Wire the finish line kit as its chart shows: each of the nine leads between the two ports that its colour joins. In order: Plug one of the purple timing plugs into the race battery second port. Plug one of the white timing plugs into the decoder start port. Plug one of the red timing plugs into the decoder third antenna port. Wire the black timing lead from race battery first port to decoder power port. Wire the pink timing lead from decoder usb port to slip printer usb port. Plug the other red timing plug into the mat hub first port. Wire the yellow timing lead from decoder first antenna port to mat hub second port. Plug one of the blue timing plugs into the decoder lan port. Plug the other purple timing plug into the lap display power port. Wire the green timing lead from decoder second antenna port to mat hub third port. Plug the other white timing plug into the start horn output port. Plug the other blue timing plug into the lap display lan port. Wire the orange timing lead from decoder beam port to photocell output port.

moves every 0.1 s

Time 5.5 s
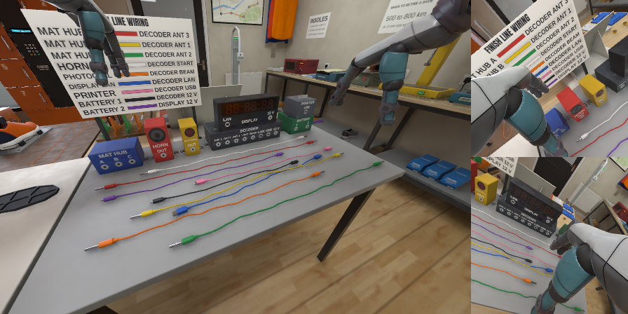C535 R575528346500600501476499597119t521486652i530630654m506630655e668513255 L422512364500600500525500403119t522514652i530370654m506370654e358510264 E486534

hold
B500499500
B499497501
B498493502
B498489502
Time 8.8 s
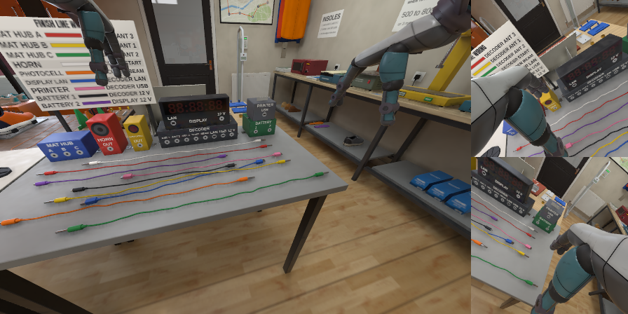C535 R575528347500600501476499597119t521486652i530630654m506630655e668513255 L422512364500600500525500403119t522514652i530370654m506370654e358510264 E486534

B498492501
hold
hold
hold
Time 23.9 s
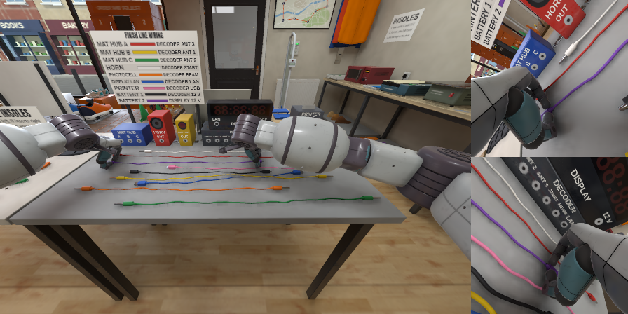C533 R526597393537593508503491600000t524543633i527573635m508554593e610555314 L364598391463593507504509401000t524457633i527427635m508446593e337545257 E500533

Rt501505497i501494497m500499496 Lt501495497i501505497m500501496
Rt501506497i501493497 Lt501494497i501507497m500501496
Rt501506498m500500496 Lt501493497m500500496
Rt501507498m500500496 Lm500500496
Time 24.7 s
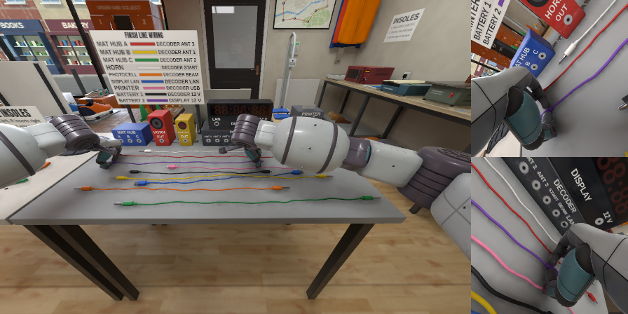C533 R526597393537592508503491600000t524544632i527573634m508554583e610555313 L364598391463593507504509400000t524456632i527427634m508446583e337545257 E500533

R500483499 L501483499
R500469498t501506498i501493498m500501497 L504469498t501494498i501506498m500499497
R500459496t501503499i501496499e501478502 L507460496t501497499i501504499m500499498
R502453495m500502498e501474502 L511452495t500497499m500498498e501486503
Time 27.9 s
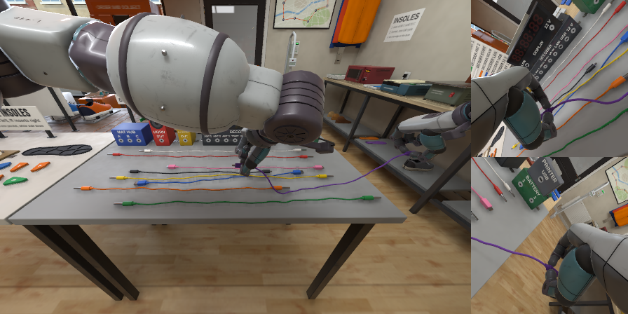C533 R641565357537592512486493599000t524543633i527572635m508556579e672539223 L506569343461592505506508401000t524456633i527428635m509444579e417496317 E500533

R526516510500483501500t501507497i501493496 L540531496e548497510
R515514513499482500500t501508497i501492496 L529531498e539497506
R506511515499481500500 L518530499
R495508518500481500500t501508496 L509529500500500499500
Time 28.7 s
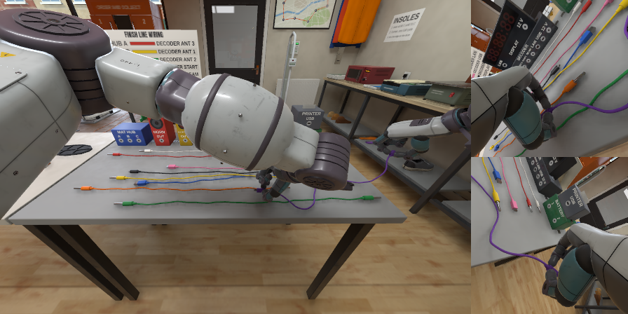C533 R639574372526593527437495577000t524544633i527572635m508556579e671541231 L521592342462592505508508401000t524456633i527428635m509444579e437503323 E500533

R459501529499482500500 L501512500m500500501e504506502
R456500531499482500500 L500509500
R456500532499482500500 L499508500
R459500531499482500500e482504547 L500506500
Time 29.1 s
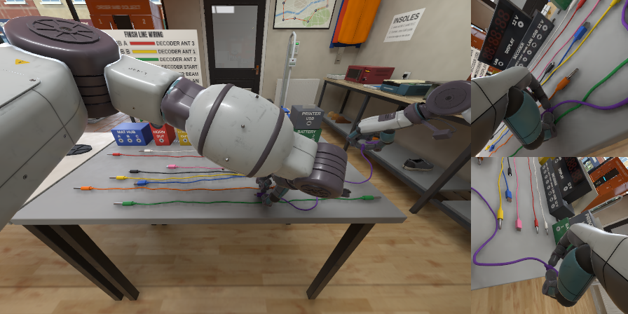C533 R621574385519593531418497558000t524544633i527572635m508556579e665543250 L522596342462592505508508401000t524456633i527428635m509444580e438505324 E500533

R462499531499481500500e480501546 L500504500
R466499530499481500500 L500502500
R469500530499482500500
R474501531499482500500 L500501500t501496498
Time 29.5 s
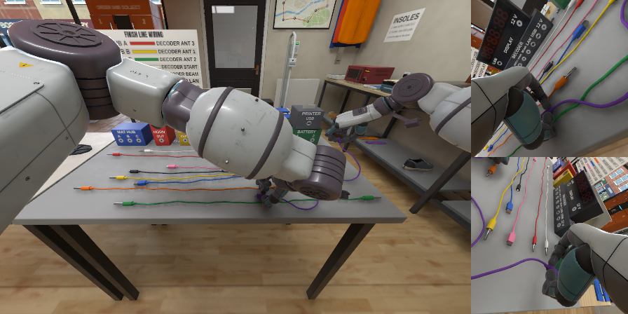C533 R606574398510594534406498533000t524544633i527572635m508556579e656544270 L522597342462592505508508401000t524456633i527428635m509444580e438506324 E500533

R478502533499482499500
R484503535499482499500
R488504535499484499500e462497545 Lt501495499i501505498
R493504530499491499500e469495533 Lt501494498i501506497m500500499
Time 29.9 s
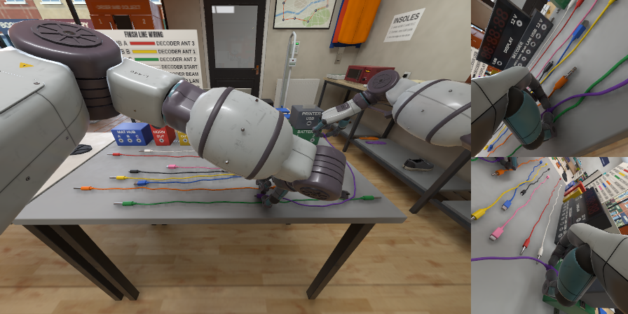C533 R598575412501594534400498507000t524544633i527572635m508556579e641546289 L522597342462592505508508401000t524456633i527428635m509444580e438506324 E500533

R497503522500497499500 Li501507497
R500503512 Lt501493497
Rt501506497i501493496 Lt501492496i501508496
Rt501504498i501496497
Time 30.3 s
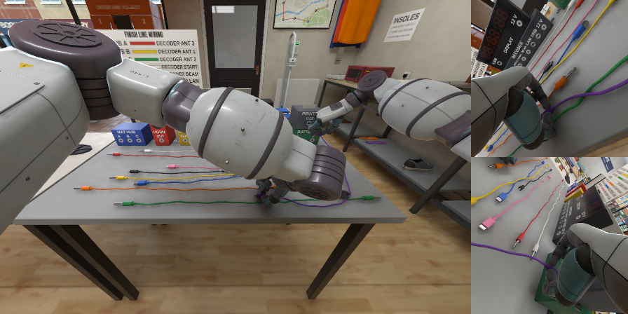C533 R597576419500594533400499504000t524544633i527572635m508556579e635545296 L522597342462593505508508401000t524456633i527428635m509444579e438506324 E500533

Rt501503499i501497498
hold
R500501500m500500501
R501509499
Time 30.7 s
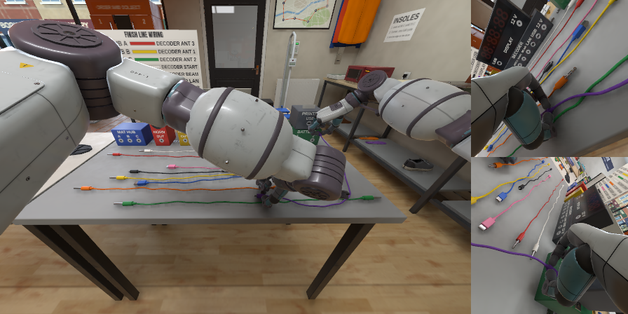C533 R597576419501594534400499505000t524543633i527572635m508556579e635545295 L522597342462593505508508401000t524456633i527428635m509444579e438506324 E500533

R501518499
R502526500 Lt501493497
R502528503 Lt501492497
R501524507
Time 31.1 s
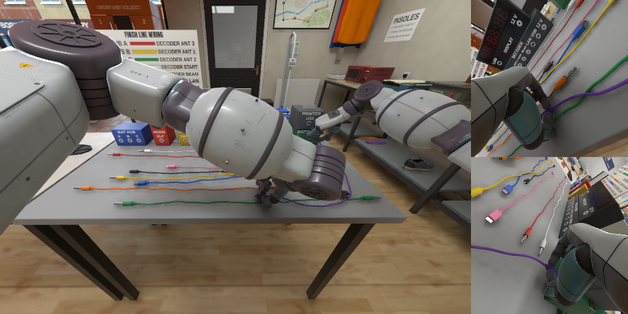C533 R598586419501594534400499505000t524543633i527572635m508556580e636549295 L522597342462593505508508401000t524456633i527428635m509444579e438506324 E500533

R500516510e492504506
R500507507e495499504
R500502503
R501500500501501500500
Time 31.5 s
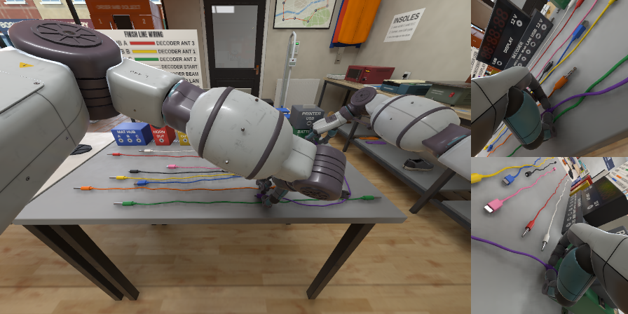C533 R598590422500594534400499505000t524543633i527572635m508556580e634550297 L522597342462593505508508401000t524456633i527428635m509444579e438506324 E500533

hold
R500500500
hold
hold
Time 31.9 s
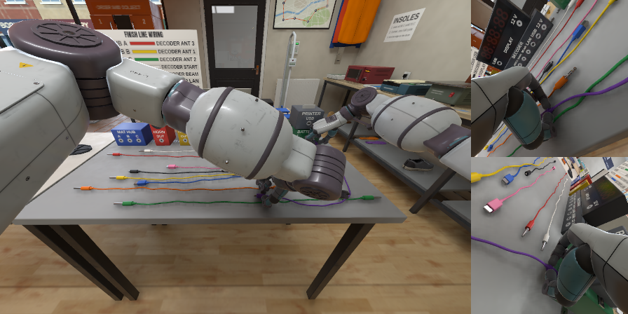C533 R598590422501594534400499506000t524543633i527572635m508556580e634550296 L522597342462593505508508401000t524456633i527428635m509444579e438506324 E500533

hold
R500500501
hold
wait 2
R500501501498499500500t501505498i501494498
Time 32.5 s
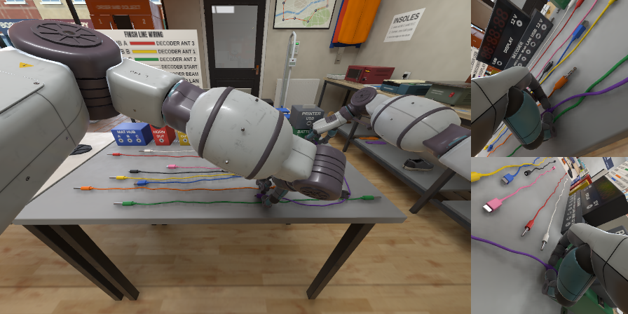C533 R598590422501594534400499506000t524543633i527572635m508556580e634550296 L522597342462593505508508401000t524456633i527428635m509444579e438506324 E500533

R500501503497499501500t501507497i501493497
R499501505t501508497i501492496
R500500505m500500499
R500500505
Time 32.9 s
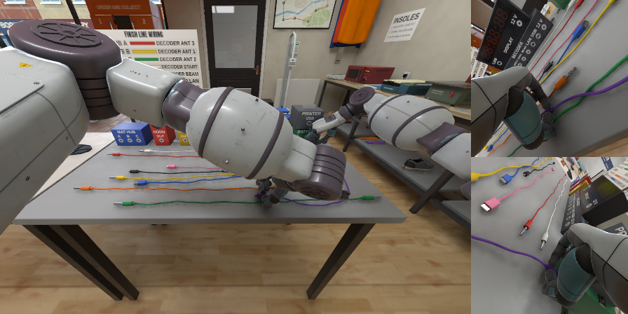C533 R598590423499595532400498505000t524543633i527572635m508556579e631550299 L522597342462592505508508401000t524456633i527428635m509444579e438506324 E500533

R500500504t501509496
R500500504i502491496
R500500504t501511495i502489495
R500500504t501513494i502488493
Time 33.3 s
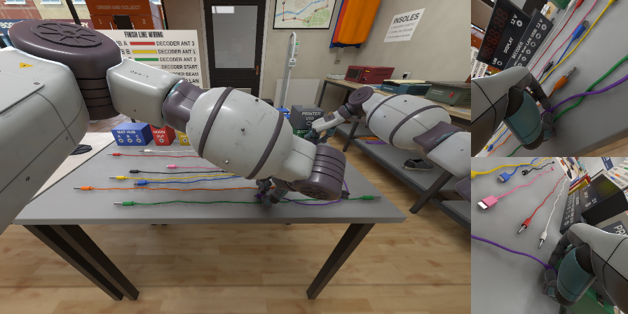C533 R598590425499595532400498505000t524544633i527572636m508556579e629550301 L522597342462592505508508401000t524456633i527428635m509444579e438506324 E500533

R500500505t502515493i503486492
R500500506t502516492i503485491
Rt502518491i503483490
R499501504 Lt501494498i501506497
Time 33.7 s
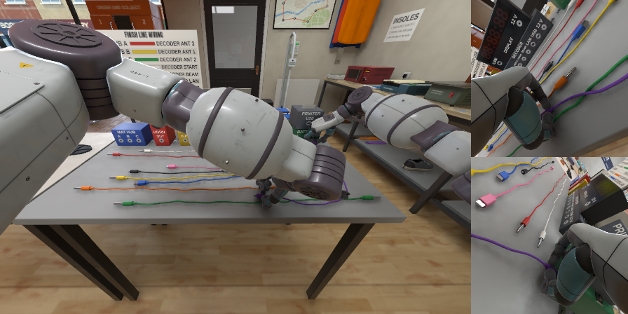C533 R598590426499595532400498505000t526544633i527572636m508556579e628550302 L522597342462592505508508401000t524456633i527428636m509444579e438506324 E500533

Lt501496499i501504498
hold
hold
R501500503t500509496i502491495 Lt501496498i501505498m500500501
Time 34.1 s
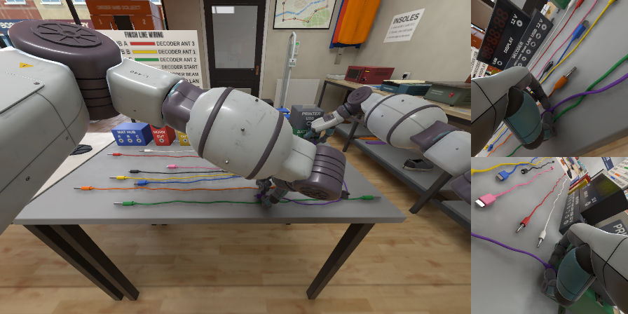C533 R598590426499595532400498504000t526544633i527572636m508556579e628550302 L522597342462592505508508401000t524456633i527428636m509444579e438506324 E500533

Rt499500500i500499500
R501500502t500499500i500501500
R501500501 Lt501495498
R500501500t500499500i500501500 Lt501494498i501506497m500500499
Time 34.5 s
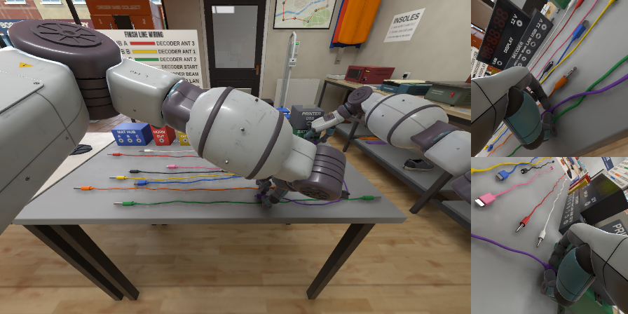C533 R598590426499595532400498505002t526543634i527573636m508556579e628550302 L522597342462593505508508401000t524456633i527428636m509444580e438506324 E500533

R500501498t500498500i500501500 Lt501493497i501507497
R500503493499503500500t500496500i499504500 Lt501492497i501508496
R501504489499505501500
R501504489499506502500t500499500m500499505 Lt501491496
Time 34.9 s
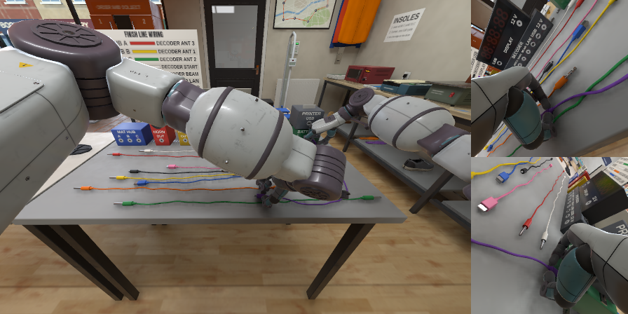C533 R598591422501595531400498510007t526539634i526577636m508556579e632551298 L522597342462593505508508401000t524456633i527428636m509444579e438506324 E500533

R501502493499506502500t499500500m500498509
R499502497499504501500i500500499m500498509 Li502509496
Rm500500507
Rt499500500m500501505
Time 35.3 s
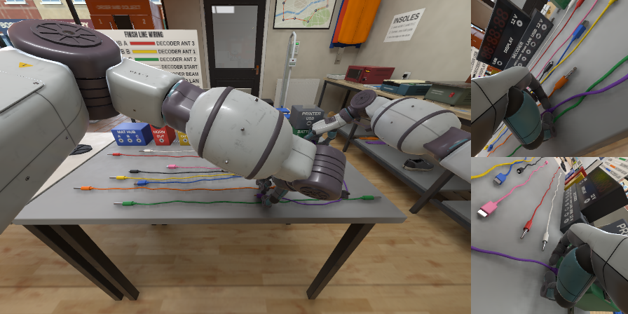C533 R598591421501595530401497514006t525539634i526577635m508554589e635552295 L522597342462593505508508401000t523456633i527428636m509444579e438506324 E500533

Rm500500503
Rm500500502
hold
R501500500m500501501
hold
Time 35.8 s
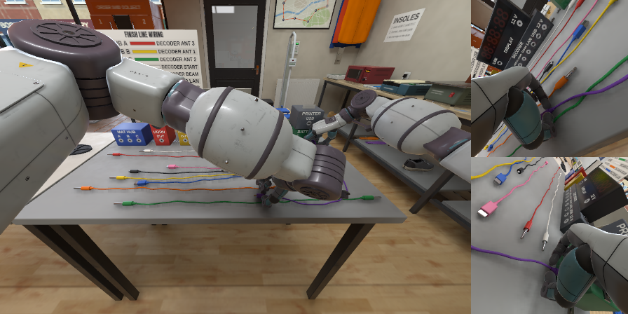C533 R598591421501595530401496514006t524539634i526577635m508554592e635552295 L522597342462593505508508401000t523456633i528428636m509444579e438506324 E500533

Rm500500501
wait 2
R500499501t500504500i501497500
R500499502t500505499i501495500
R500499502
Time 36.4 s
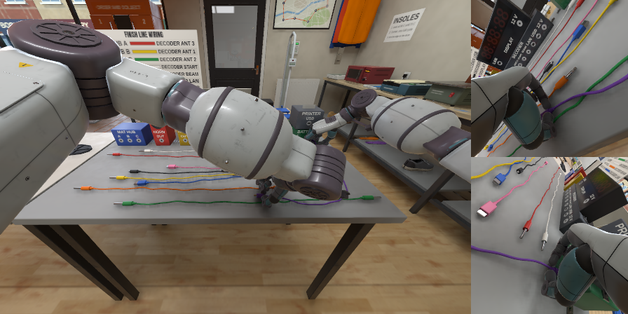C533 R598591421501595530401496514000t524543633i527573635m508554593e634552296 L522597342462593505508508401000t523456633i528428636m509444579e438506324 E500533

Rt500503500i500495500
Rt500503500i500495500
Ri501495500
R500500501t500503500i501495500
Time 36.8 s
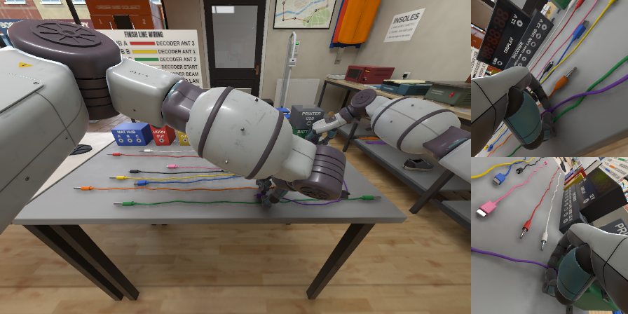C533 R599591421501595530401496514000t524545633i528568636m508554593e634552296 L522597342462593505508508401000t523456633i528428636m509444579e438506324 E500533

R500499501t500502498i500497498m500500499
R500499502t501510495i502491494m500500497
R501500504t502517491i503485490m500499496e498496501
R500501506i503484490m500500496
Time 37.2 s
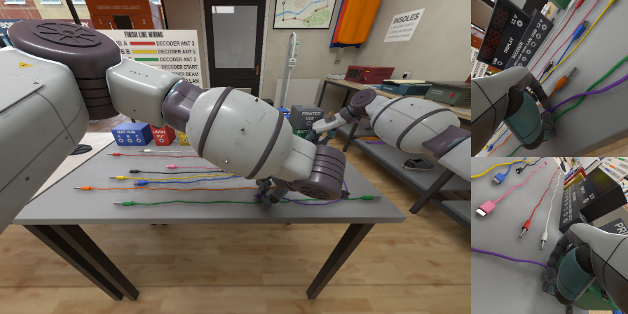C533 R599591422501595530401496514000t525547632i528567635m508554590e634551297 L522597342462593505508509401000t523456633i528428636m509444579e438506324 E500533

R500500508i502485491m500500496
R500500510m500500496
R500500511t501516492i502484490m500500496
Ri502484490m500500496
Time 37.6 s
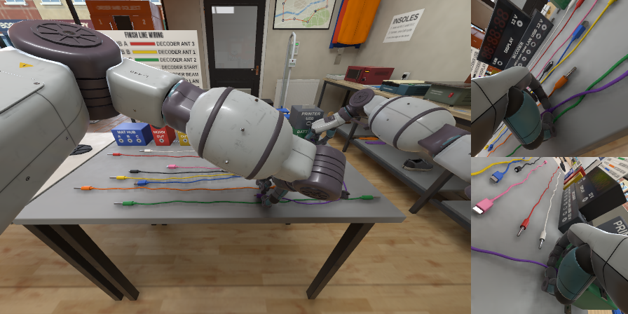C533 R599591424501595530401496514000t527547632i529567635m508554585e632551299 L522597342462592505508509401000t523456633i528428636m509444579e438506325 E500533

R500500508 Lt502493497i501508496
R500500508m500500496 Lt501495498i500505497
Lt501496499i500504498
R500500506
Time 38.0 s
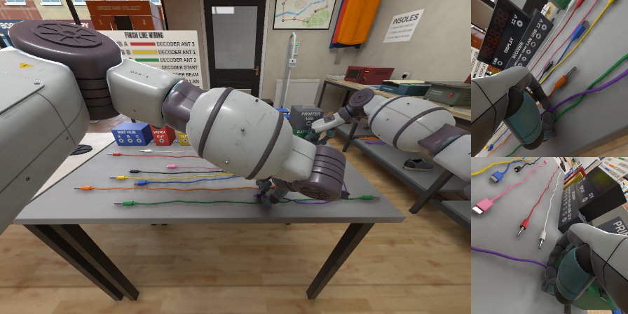C533 R599591424501595530401497514000t526547632i529567635m508554580e632551299 L522597342462592505508509401000t523456633i527428636m509444579e438506325 E500533

R500501504i502484490m500502498 Lm500500501
R500501503
R500500504500501500500
Lt501495498i501505497
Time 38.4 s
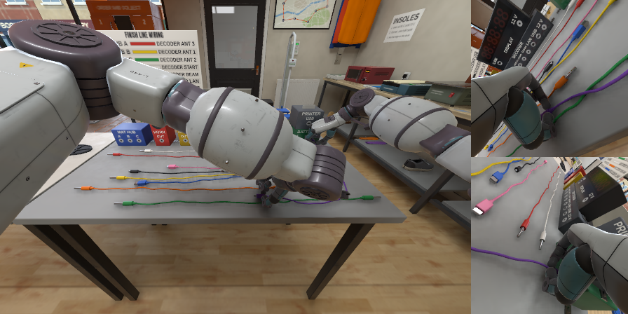C533 R598591423501595530401497514000t525547632i528567635m508556579e633551298 L522597342462592505508508401000t523456633i527428636m509444579e438506324 E500533

Lt501494498i501506497
Lt501496498i501505498
R501500503t501511494i502489493m500499503
R501500502t499502498i500500497m500498509
R501500501t499495501i499507500m500501510 Lt501495498i501505497
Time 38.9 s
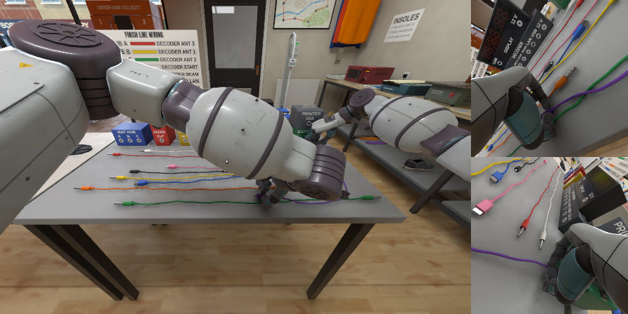C533 R598591423501595530401497515000t525547632i527567635m508555582e633551297 L522597342462592505508508401000t524457633i527429636m509444580e438506324 E500533

R500498501t499494501i499508500m500500506 Lt501493498i501506497m500500499
R500494500t499493502i499507501m500500503 Lt501493497
R500490499501500500500t499498501m500500503 Lt501492497i501507496
R500485499502500500500t500497500i499504500 Lt502491496i502508496
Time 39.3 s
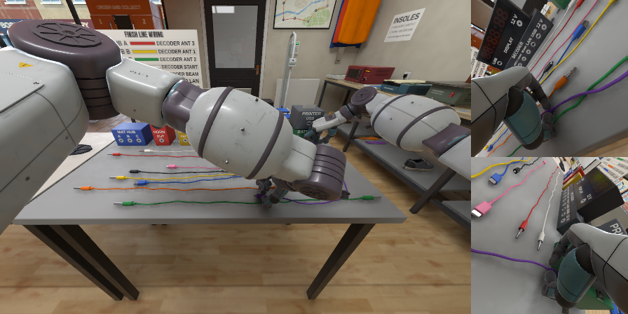C533 R599588422501595531401497515004t524541633i526576635m509555590e634550296 L522597342462593505508508401000t523457633i527429636m509444579e438506324 E500533

R500480499505500500500i500502500m500500502
R500477499508500500500m500500502e513494487
R500478497511501500500m500499502e519496481
R501479495513501500500e522500476
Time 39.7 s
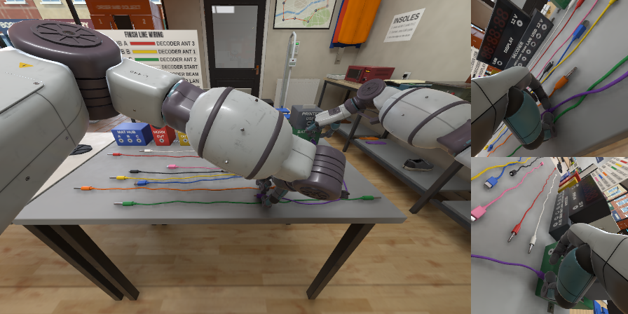C533 R598579422502591541401495515007t524539633i526578635m509555592e639548292 L522597342462593505508508401000t524456633i528429636m509444579e438506324 E500533

R501482493513500501500e521503477
R500488496509500501500
R500496499
hold
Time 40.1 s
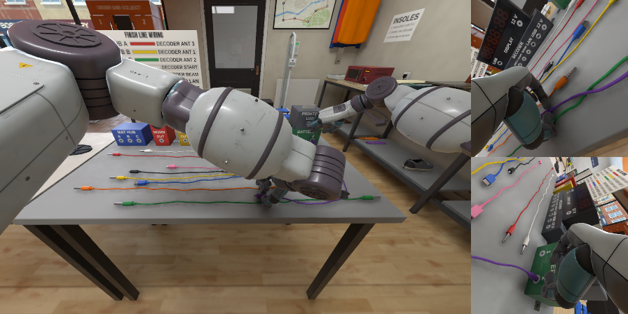C533 R599574421502585552401493515007t524539633i526578635m509554593e645549285 L521597342462593505508508401000t524456633i528428636m509444579e438506324 E500533

hold
R499500497
R499499494 Lt501495498i500505497m500501503
R499499492 L500501500t500501499i499498498m500502509
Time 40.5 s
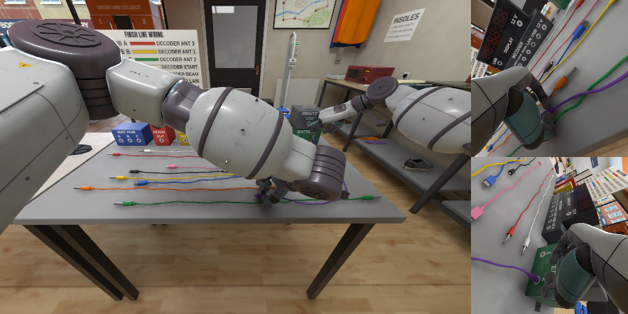C533 R598573420502585552401493515007t524539633i526578635m509554593e646549284 L522597342462593505508508401000t524456633i528428636m509444579e438506324 E500533

R499500492 L500500500t500505500i498493499m500501509
R499500490 L500495500t501506501i499493500m500500508
R499499488 L500488500t501503501i500498501m500500507
R498498486 L498481500t500501500i500500501
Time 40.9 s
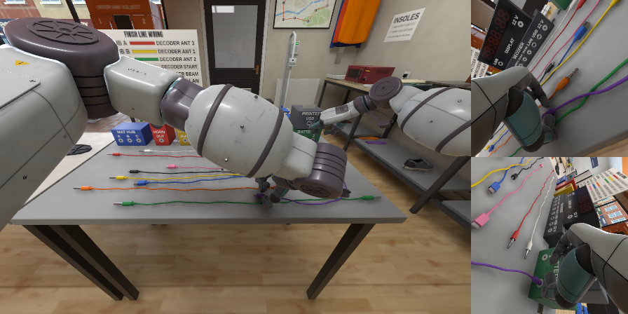C533 R598573415502585552401493515007t524539633i526578635m509554593e648549280 L521595342462592505508508401007t524461633i526422635m509446591e437505323 E500533

R498498485500501500500 L495475501i500501500
R497498484499502501500 L486468502e481480491
R497498484498503501500 L476462503t500499500e472476487
R496498482498503501500 L464463504500501499500e457477483
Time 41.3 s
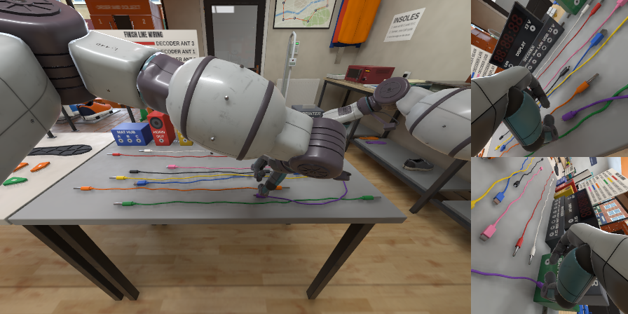C533 R597573409503586551402493518007t524539633i526578635m509554593e652549275 L516582343462593505508509401006t524461633i526423635m509446593e429497320 E500533

R495498481499503501500 L455469505500501498500e446485481
R496498481499504501500 L450475506500501498500e440491479
R495498482498504501500 L447480507500502498500e440494475
R495498482498504501500 L446485507e439498473
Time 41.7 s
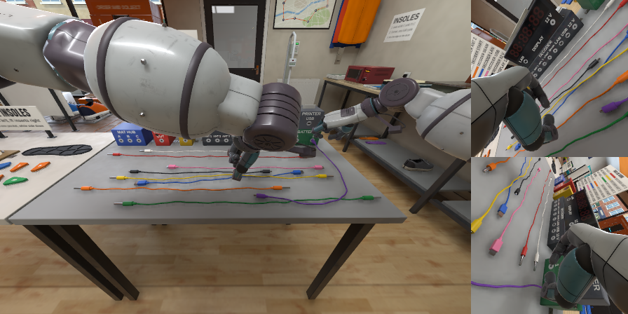C533 R595572401505587550403492524007t524539633i526578635m509554593e656548269 L496571346465594506505509401006t524460633i526423635m509446593e405493311 E500533

R495499482498504501500 L445488506500501499500e441503471
R495499482498504501500 L445490506501501499500e441506468
R493499482498504501500 L445491507501501499500e443508465
R493499482498505501500 L445493507500501498500e442521465
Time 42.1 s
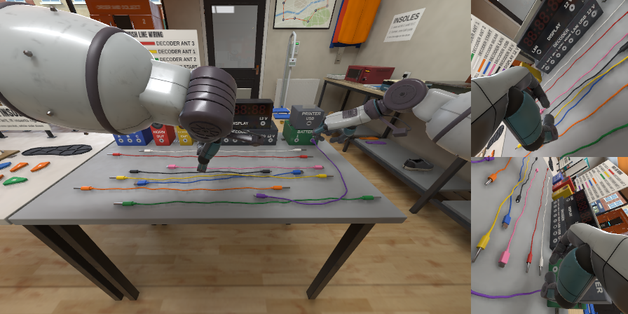C533 R593571393507588547405491530007t524539633i526578635m509554593e660546263 L473566348467594508503510401006t524460633i526423635m509446593e379495298 E500533

R492499483498505501500 L444493507e444530465
R492500484498506501500 L443495506500501499500e448530462
R492502484497506501500 L444495506e452535462
R493503484497506501500 L444495506e457531460
